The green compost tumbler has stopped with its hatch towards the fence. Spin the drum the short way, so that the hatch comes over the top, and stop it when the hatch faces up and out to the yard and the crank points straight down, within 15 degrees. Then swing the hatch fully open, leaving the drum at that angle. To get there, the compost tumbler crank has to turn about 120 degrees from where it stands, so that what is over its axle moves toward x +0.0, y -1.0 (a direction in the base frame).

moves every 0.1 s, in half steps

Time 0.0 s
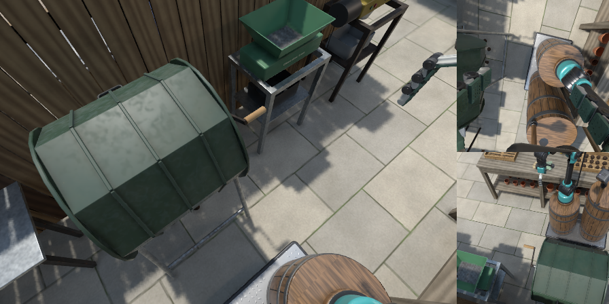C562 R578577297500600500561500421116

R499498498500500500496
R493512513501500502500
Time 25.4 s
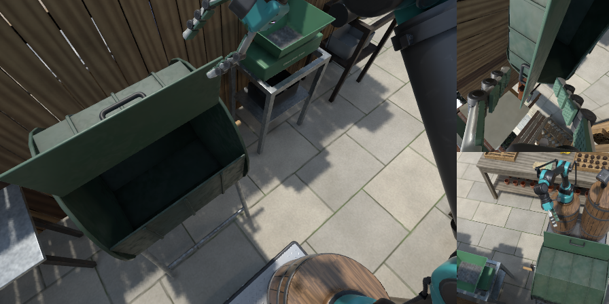C562 R485574340432573506551554433070

hold
hold
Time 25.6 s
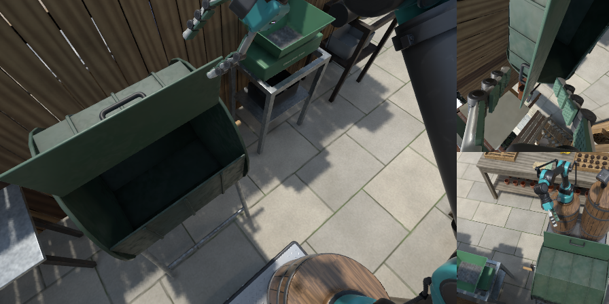C562 R485574340432573506551554433070

hold
hold
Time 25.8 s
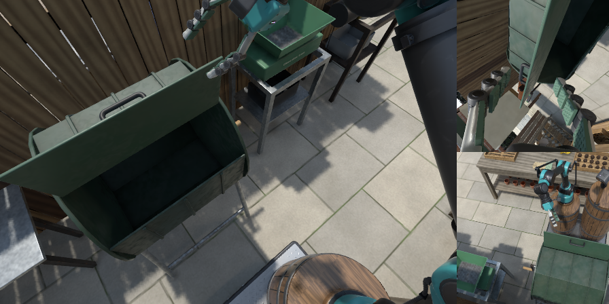C562 R485574340432573506551554433070

hold
hold
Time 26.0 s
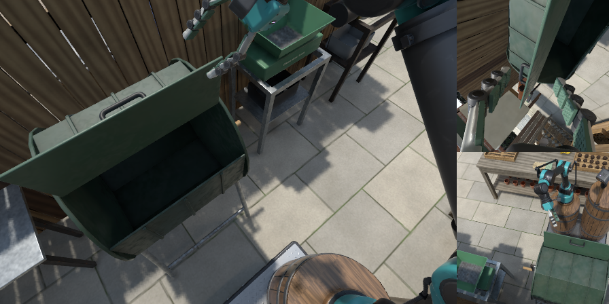C562 R485574340432573506551554433070

hold
hold
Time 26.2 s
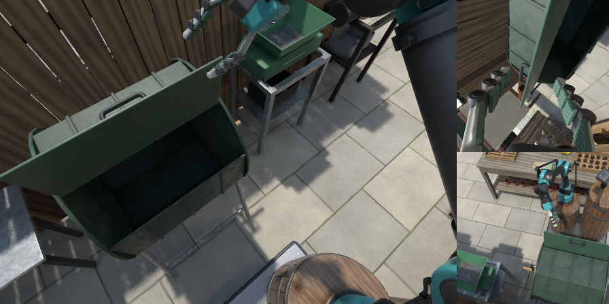C562 R485574340432573506551554433070

done
